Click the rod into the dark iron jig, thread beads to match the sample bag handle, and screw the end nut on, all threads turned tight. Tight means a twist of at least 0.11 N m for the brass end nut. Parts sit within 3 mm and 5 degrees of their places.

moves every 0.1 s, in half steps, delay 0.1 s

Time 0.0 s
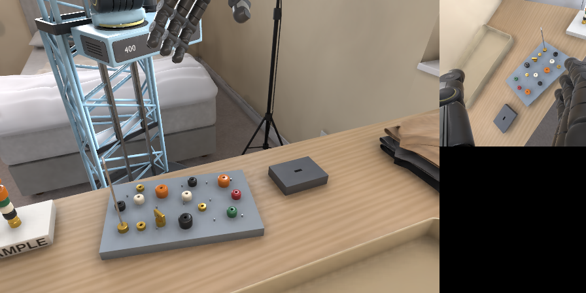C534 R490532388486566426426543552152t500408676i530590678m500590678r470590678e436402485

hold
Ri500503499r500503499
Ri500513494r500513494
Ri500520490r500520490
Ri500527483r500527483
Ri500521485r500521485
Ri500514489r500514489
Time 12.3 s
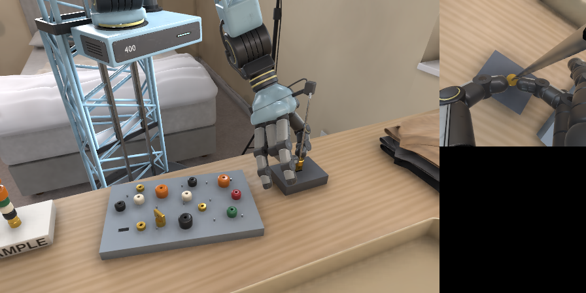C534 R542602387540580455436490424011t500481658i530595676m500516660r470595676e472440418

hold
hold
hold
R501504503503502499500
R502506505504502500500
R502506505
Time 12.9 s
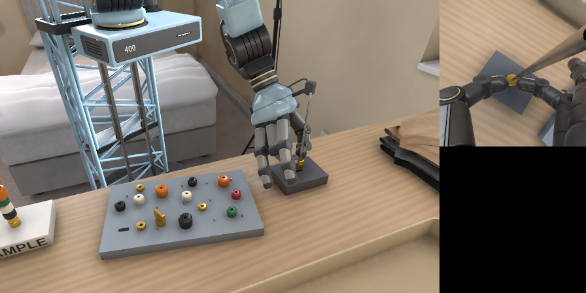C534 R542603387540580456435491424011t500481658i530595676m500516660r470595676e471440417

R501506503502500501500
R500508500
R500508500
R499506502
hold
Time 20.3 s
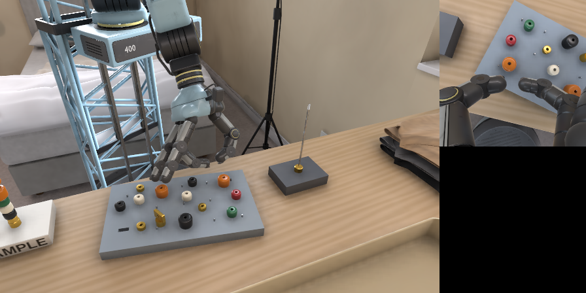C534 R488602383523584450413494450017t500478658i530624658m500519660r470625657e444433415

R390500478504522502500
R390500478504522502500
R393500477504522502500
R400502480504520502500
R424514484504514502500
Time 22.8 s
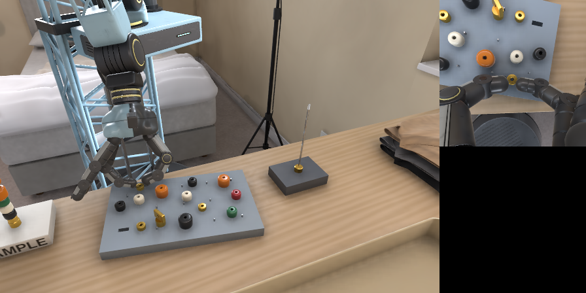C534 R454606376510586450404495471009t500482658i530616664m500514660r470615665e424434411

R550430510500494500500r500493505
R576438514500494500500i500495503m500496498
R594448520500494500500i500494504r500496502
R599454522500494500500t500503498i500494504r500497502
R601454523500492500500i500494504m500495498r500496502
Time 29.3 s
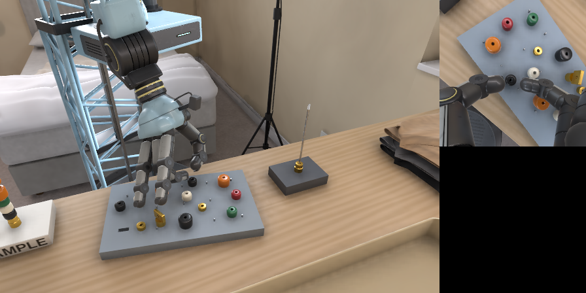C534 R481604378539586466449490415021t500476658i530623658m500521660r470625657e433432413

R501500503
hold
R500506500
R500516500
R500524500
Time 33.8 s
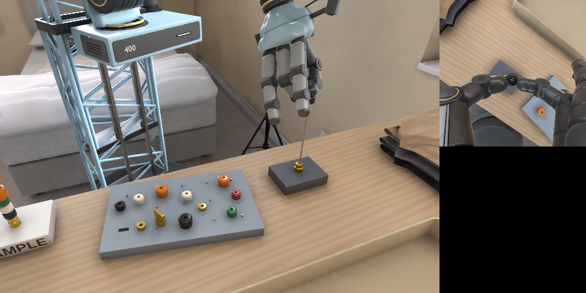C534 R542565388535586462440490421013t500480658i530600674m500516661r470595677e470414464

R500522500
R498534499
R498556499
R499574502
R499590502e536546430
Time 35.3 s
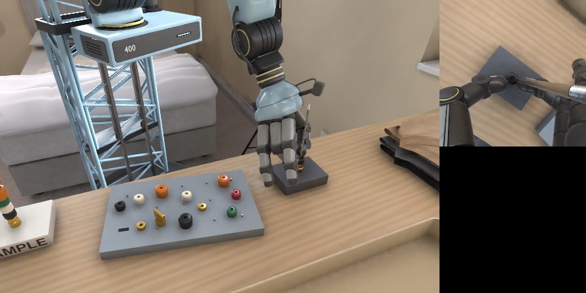C534 R542602388535586462440489421014t500479658i530601674m500517660r470595677e487434437

Rt500496500i500507495m500505500r500510495
Rt500498500i500513492r500517491
R497498503i500516489m500502500r500516490
R476496516i500514490r500515490
R451494525500502500500i500510492r500512491
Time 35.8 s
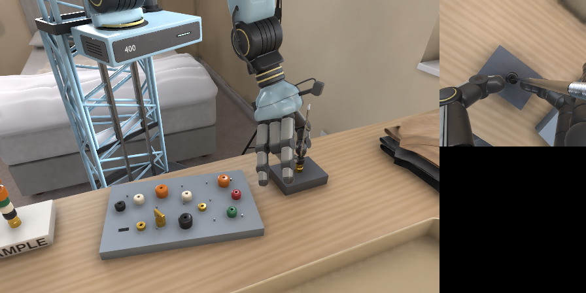C534 R541602389535586462440489421021t500476658i530617664m500521660r470614666e486433438

R423494507500506500500i500507494r500510492
R406498480500510500500
R400500460501510498500i500503497r500503497
R397498455501510498500i500504496
R397498455500510500500r500502498
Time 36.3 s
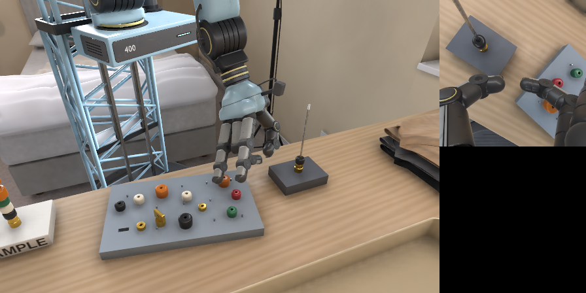C534 R517601384532585459434490426021t500476658i530622660m500521660r470622659e471430430

R399500456500510500500
R399502456500510500500i500503497r500504496
R397500455500510500500
R399500456500510500500e430498475
R404502460500508500500r500504496e434500477
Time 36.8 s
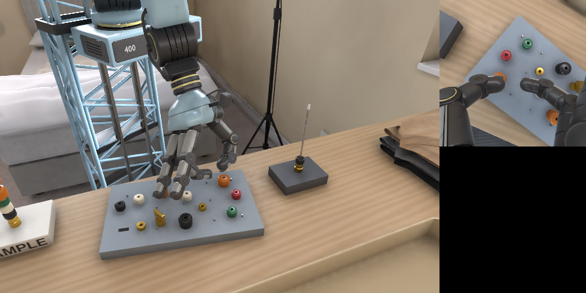C534 R490601372529585456428489432021t500476658i530621660m500521660r470622660e452429421

R428514470500506500500i500503497
R456522482500506500500
R482520490
Ri500503497
hold
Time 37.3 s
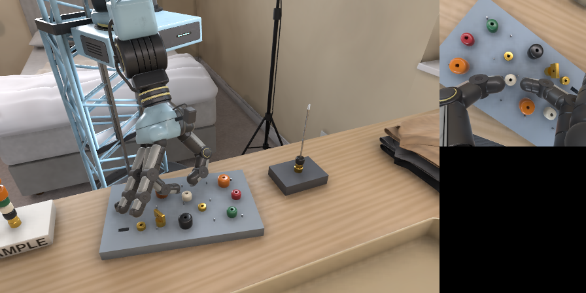C534 R479604367527585455425490435021t500476658i530619662m500521660r470622660e446432415

Ri500503497
R499502502i500503497
R501510503i500506494
R502518501i500507494
R503520499
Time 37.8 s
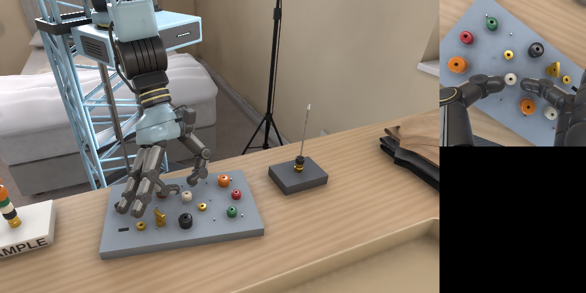C534 R479606368527585455425489435021t500476658i530619662m500521660r470622660e447434414

R500518500t500502500m500498500r500503497
R500512500t500505500m500495500
R502506501m500495500
Rt500504500m500495500
Rt500501500m500498500
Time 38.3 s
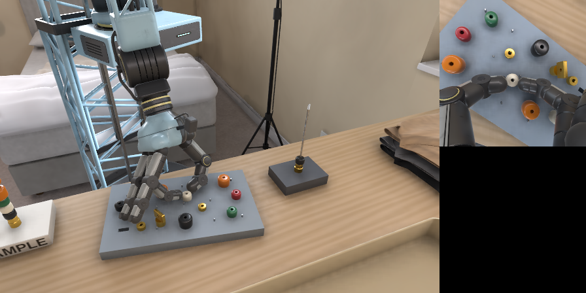C534 R480609368527585455425489435014t500480658i530625657m500517661r470621661e448436412

Rt500500499i500499500m500497498r500503497
Rt500501498i500497503m500495497r500500499
R500498500t500502498i500495504r500498501
R500482500t500504498i500495504m500494498r500497502
R502462501500498500500t500505498i500494505m500493497r500497502
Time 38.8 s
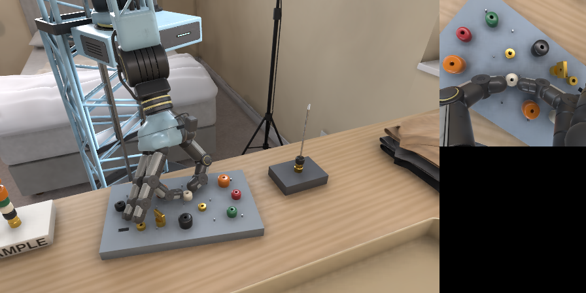C534 R480608367527585455425489435013t500479658i530619662m500516660r470614666e447435413

R514442508i500492506r500498501
R529430514500496500500t500506497i500492506m500492496r500499501
R551432523500496500500i500494504r500501500
R569440531500496500500i500494504r500501499
R579446535502496501500
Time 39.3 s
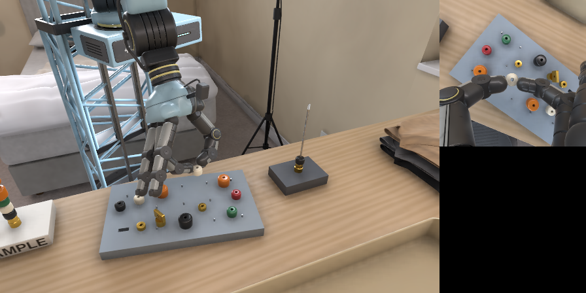C534 R489591372529585456427489432013t500480658i530609670m500516660r470608670e449423430

R580446536502494501500i500495503r500497502
R577446534500494500500r500495503
R575448533
R569454531500496500500i500497501r500498501
R562458528500496500500r500498501
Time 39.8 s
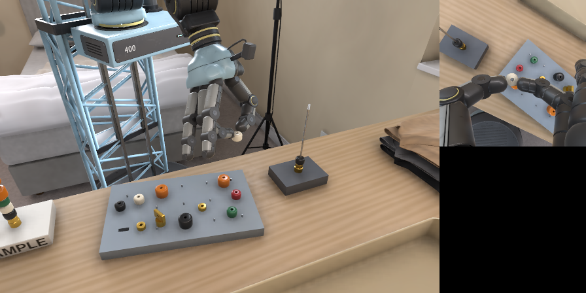C534 R510578382530585457430490430013t500480658i530603673m500516660r470604673e457415449

R556462526500496500500i500497501r500498501
R551464523500496500500i500495502r500498501
R545470521
R541472517500498500500i500495502r500498501
R542472518
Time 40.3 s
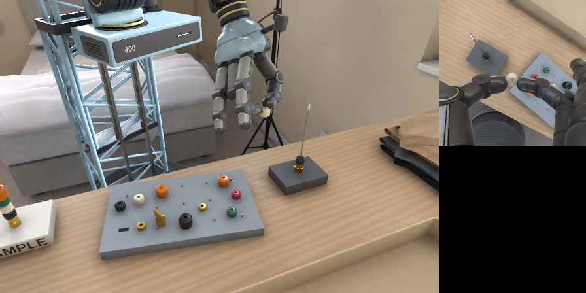C534 R523569388531585458432490428013t500480658i530597675m500516660r470601674e462411462

R543476516499498502500
R547480513499496502500r500498501
R547482511
R544488508
R547494502498500499500
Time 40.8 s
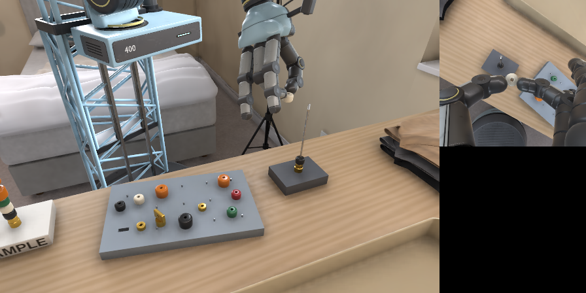C534 R534564391532586459433490426013t500480658i530595676m500516660r470599675e469411472

R533500499
R514500497
hold
hold
R511502489
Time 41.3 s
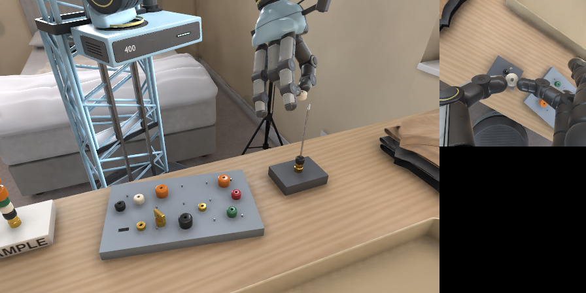C534 R539564391532585459433489426013t500480658i530595676m500516660r470599675e473413474

R518504482
R518508482
R513508490
R505508498
R501512498
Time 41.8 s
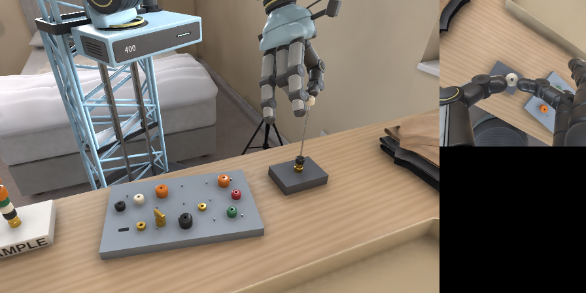C534 R543565388532585459433489426013t500480658i530595676m500516660r470599675e476415471

R499520497
R500530500
R499546502
R499564502
R500582500e519536419
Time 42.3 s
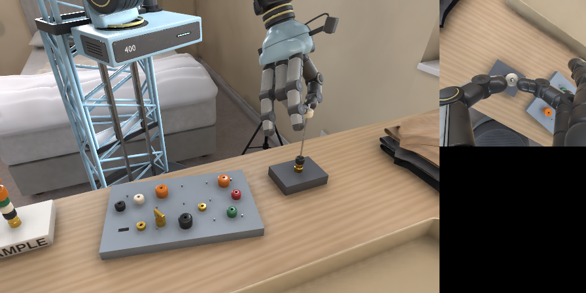C534 R542576388532585458433489427012t500480658i530595676m500516660r470599675e480419463

R500590500m500493497r500499500e522544412
R498586499501500498500e524548421
R499574502r500498500e525544435
R499554502r500497501
R500536500t500504498m500494498r500498501
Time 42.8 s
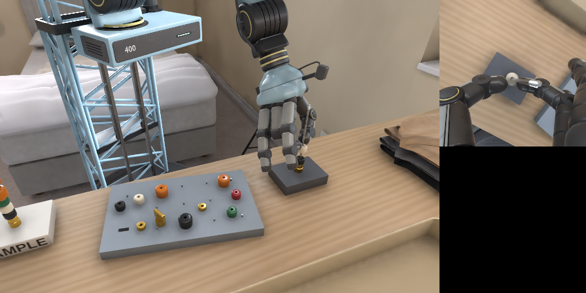C534 R543596388532585458433489427012t500480658i530595676m500516660r470596675e487430445

R499518502t500501499m500498499r500501500
R500506500t500499500m500500499
Rm500501500
Rt500498500
Rm500502500
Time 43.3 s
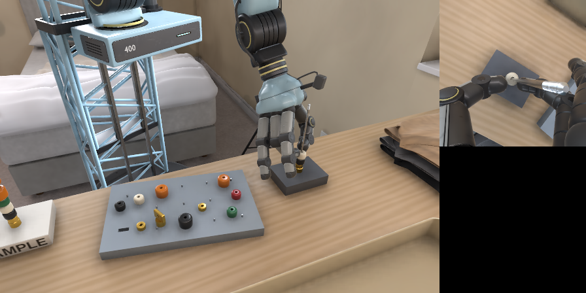C534 R543598388532585458433490427015t500479658i530595676m500517660r470597675e488432442

Rt500496500m500504500
Rt500497500m500504500
R497500503t500499500i500512494r500511494
R480498516500502500500i500517491r500517490
R463494526500508500500i500517490r500516490
R441494512500518500500i500516489r500515489
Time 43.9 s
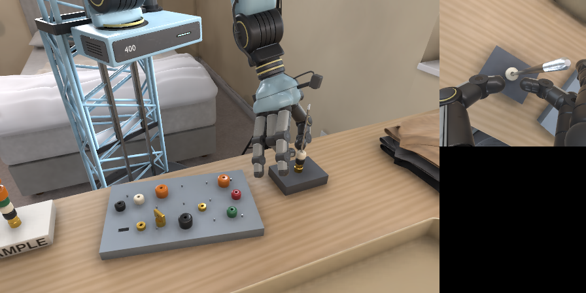C534 R539598391531585458431490428021t500477658i530610668m500521660r470612667e487431444

R425500488500526500500i500513490r500511491
R418506462500532500500i500510492r500508493
R423506446498532499500r500505496
R431506437497532501500
R438506426497534501500
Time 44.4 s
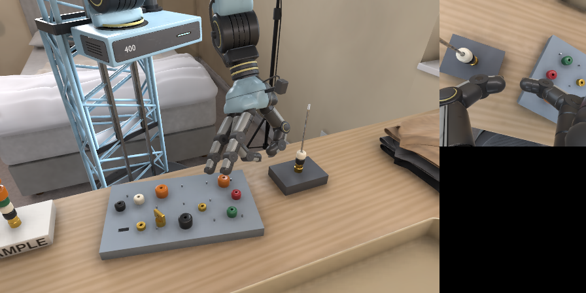C534 R519599381520585450415490449021t500477658i530624658m500521660r470625657e484430441

R444504420499534502500i500501499
R450504416499532502500
R452504417497530501500
R455508425497528501500
R468516448498522499500
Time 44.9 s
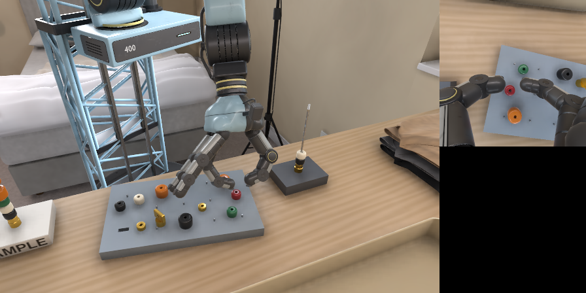C534 R505600360505584447404490475021t500477658i530625657m500521660r470625657e487435437

R484524472498512499500
R494520489
R499508497
hold
hold
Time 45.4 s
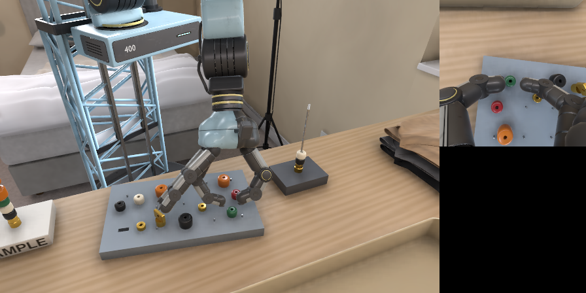C534 R503604356502584446402490480021t500477658i530625657m500521660r470625657e488439433

R501510503
R502520505
R501522503
R500518500t500502500m500498500
R500512500t500505500m500495500
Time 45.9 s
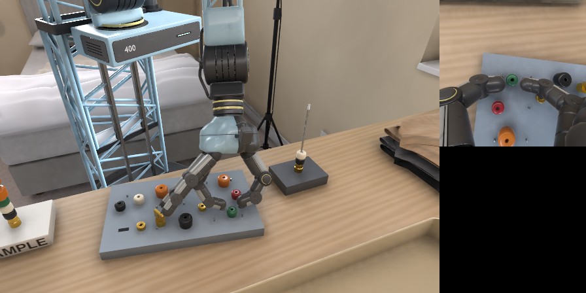C534 R503608356502584446402490480020t500477658i530625657m500521660r470625657e489441430

R500506500m500495500
R500502500t500504500m500495500
Rt500499500m500499499
Rt500500499i500499501m500496498r500499501
Rt500502498i500494505m500494496r500496504
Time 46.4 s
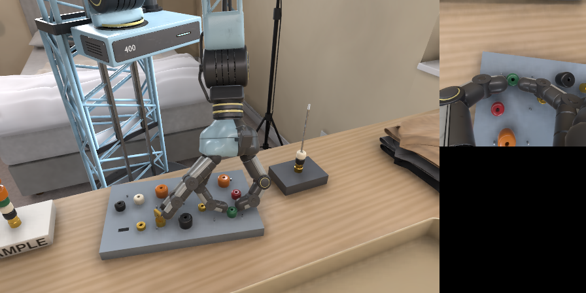C534 R503609356502584446402490480013t500480658i530624657m500517660r470624657e489442429

R500496500t500504497i500493506m500493496r500491507
R500480500i500492506r500491507
R501460503500496500500t500505497i500492506m500492497r500492506
R510440513500490500500i500492506r500492506
R519430523500484500500i500492505r500492505
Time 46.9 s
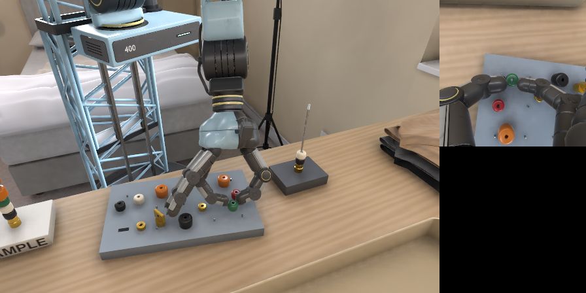C534 R504601357504584446403490477013t500480658i530613666m500516660r470613667e487436434

R533430540502482501500i500492505r500492505
R546432552502480501500i500492505r500492505
R553436559499480502500i500492505r500492505
R553438561499480502500i500492504
R553440561500480500500i500492504
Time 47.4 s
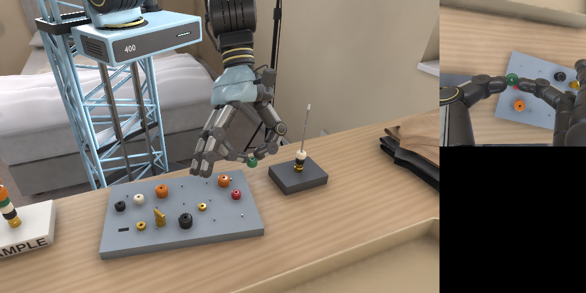C534 R516584371513584447409489460013t500480658i530601673m500516660r470601674e483423454

R552440558500480500500
R544446551500482500500
R542454546502484501500
R537460541502486501500
R538460538500486500500
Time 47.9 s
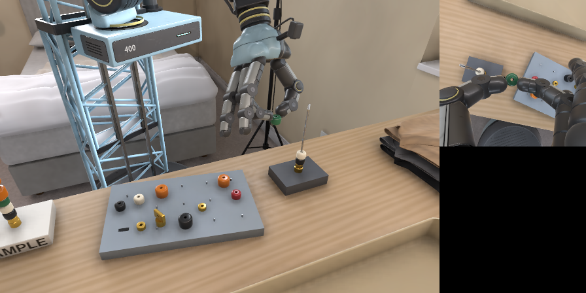C534 R527570384521584451417490446013t500480658i530596676m500516660r470599675e480416474

R538464538500486500500
R541468532500488500500
R545480523500492500500
R544494514
R528500505
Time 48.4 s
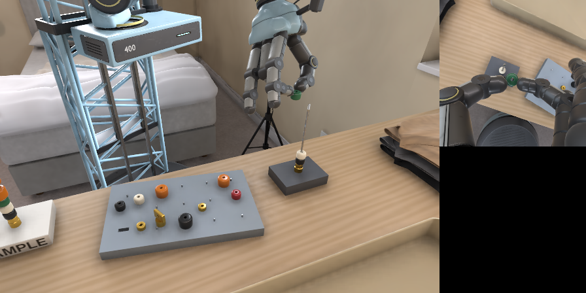C534 R538564392526584453422490439013t500480658i530596676m500516660r470599675e483416487

hold
hold
hold
hold
R501500498
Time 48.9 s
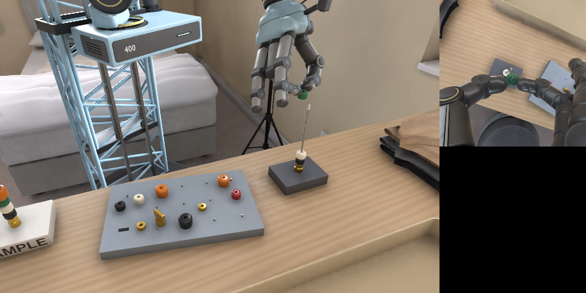C534 R540564392526584453422490439013t500480658i530596676m500516660r470599675e485416488

R508500486
R516502476
R517506479
R508510490
R503510497
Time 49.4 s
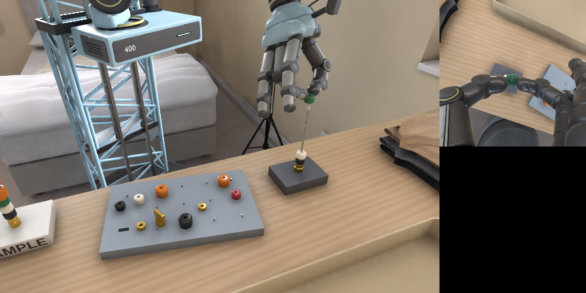C534 R543565389526584453422489439013t500480658i530596676m500516660r470599675e488418486

R501514498
R500528500
R498542499
R498550499
R500552500e503516436
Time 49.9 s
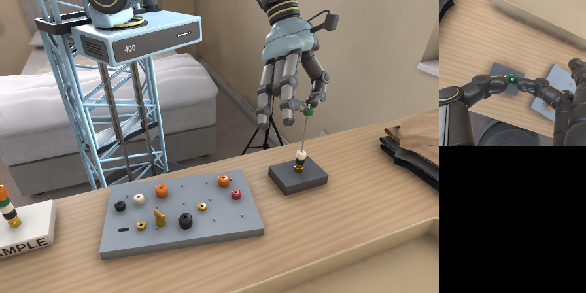C534 R542573388525584452422489439012t500480657i530596676m500516660r470599675e488420474

R501556503e512522444
R501566503e517530438
R500574500e520536426
R500568500e517534433
R499548502t500505498i500499500m500493497e512526451
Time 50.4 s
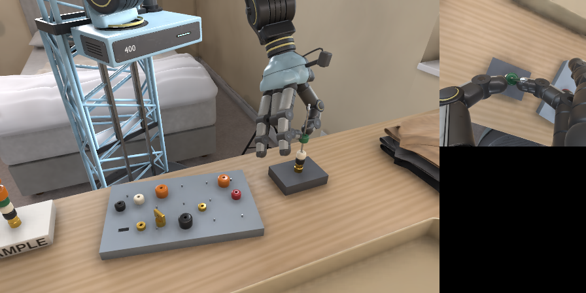C534 R543591388525584452421489439012t500480657i530596676m500516660r470599675e493428458

R499526502t500502499m500497498e507516473
R500510500t500499500i500501500m500500499e501506487
R500504500i500501500m500501500e500502496
Re499500497
Rt500498500m500502500
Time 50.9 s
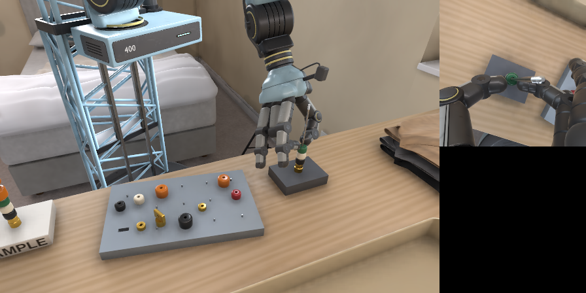C534 R543594388526584452422489439014t500479657i530596676m500516660r470599675e494430455

Rt500497500m500503500
Rt500494500i500505497m500507500r500505497
R497500501i500517491r500514491
R485498515500498500500t500497500i500517490r500515491
R470494531501496498500i500516489m500502500r500515490
R450498522503492499500i500511492r500512490e460482481
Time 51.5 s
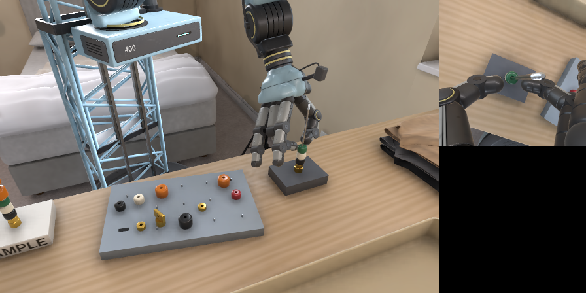C534 R541594390526584453422489438026t500474657i530611668m500523660r470613667e491429454

R436504502503486499500i500511491r500508493e454486464
R429510483503482499500r500506495e448492448
R426510476505482498500i500504496r500504497e442494441
R424510470505484498500e442498441
R422512468505484498500e444500442
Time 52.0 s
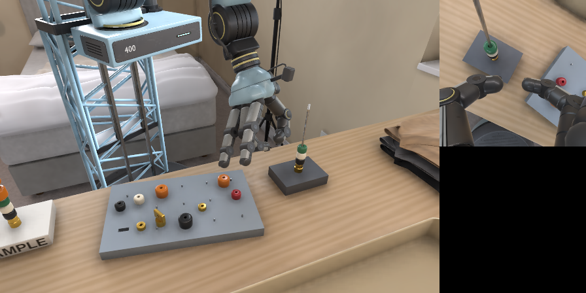C534 R524595389533585458431491428027t500474657i530624658m500524660r470625657e478427442

R422512468504482500500e445504445
R422512470503482499500e447506450
R422512468503484497500e454508455
R435518473503486497500e462514456
R458526482503490499500e475520455
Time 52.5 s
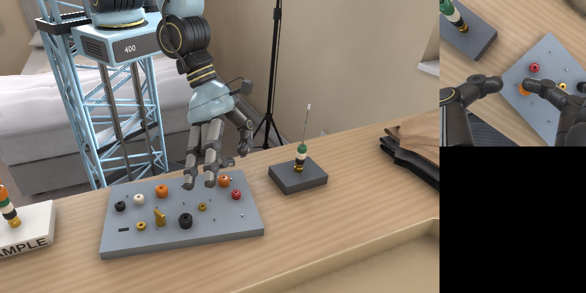C534 R503599380540585466442494418027t500474657i530624657m500524660r470625657e466429430

R480526492e490518466
R493514497
hold
hold
hold
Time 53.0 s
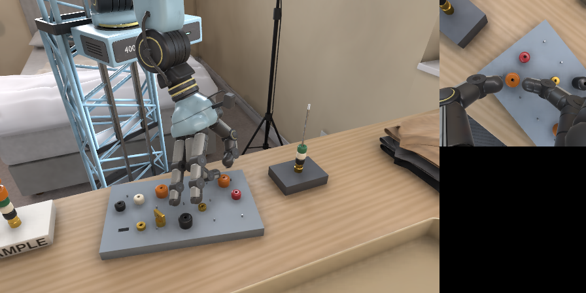C534 R499603379541585468445495417027t500474657i530624657m500524660r470625657e465431425

R499510497
R499520497
R499524497
R498520499t500502501m500498500
R498512499t500505501m500495500
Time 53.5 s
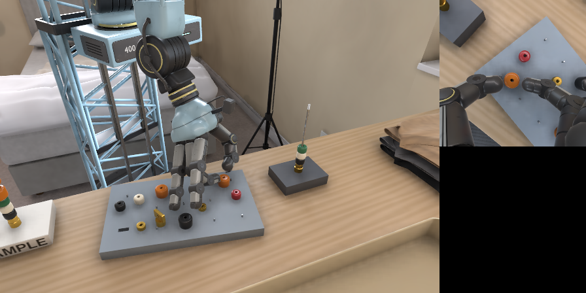C534 R499607378541585468445495417027t500474657i530624657m500524660r470625657e467435422

R500506500t500505500m500495500
Rt500504500m500495500
Rt500500499m500499500
Ri500499501m500497498
Rt500501498i500496504m500495497r500497503
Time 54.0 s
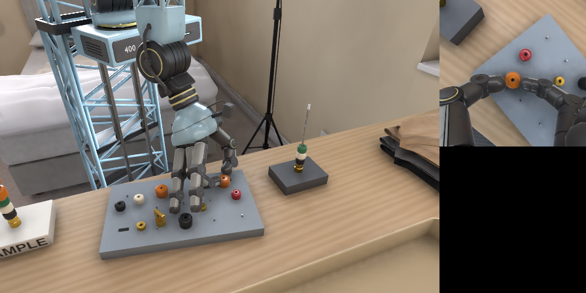C534 R499608378541585468445495417019t500477658i530624657m500520661r470625657e468435421

R500498500i500494505r500494505
R500480500t500503499i500492506r500493506
R502458501i500492506m500495498r500494505
R514434508500504500500t500504499i500492506m500494498r500492506
R529422514502506501500i500492505m500493497
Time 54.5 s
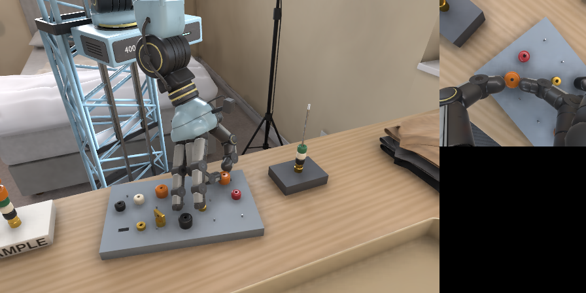C534 R499602378541585468445495417018t500477658i530615664m500519659r470617664e463429427

R548418520499508502500t500505498i500492505r500493505
R561420525499508502500i500492505m500492497r500493505
R569422531500508500500i500492504r500493505
R569422531500508500500i500492504r500496503
R569422531500508500500t500506497i500493504r500499500
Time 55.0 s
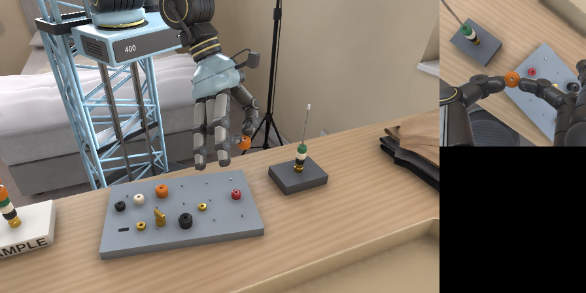C534 R513581385538586465438495421018t500477658i530602672m500518660r470607671e460415450

R572424530500508500500i500495503r500502499
R565438525500506500500i500495503
R558452518500506500500
R556464512
R556476506500502500500
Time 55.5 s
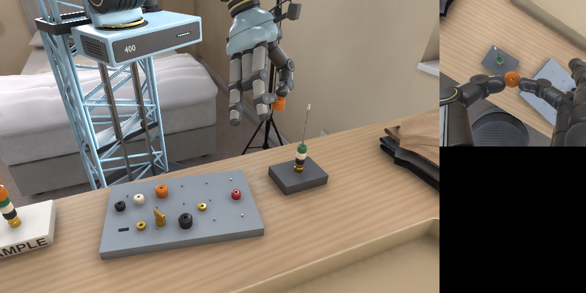C534 R530564392536586463433495426017t500477658i530595676m500518660r470606672e462410466

R548492500
R529500497
hold
hold
hold
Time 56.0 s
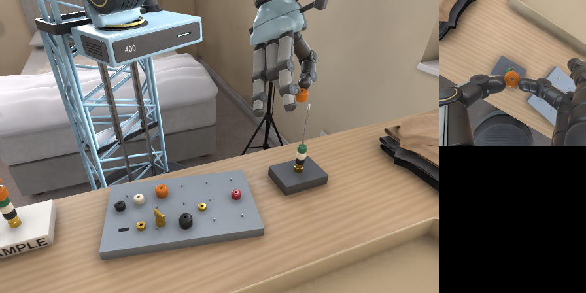C534 R539562392535586463433495426017t500477658i530594677m500518660r470606672e465411467

hold
R501500498498500499500
R511500489494500500500
R520500482488500497500
R520502482488500497500
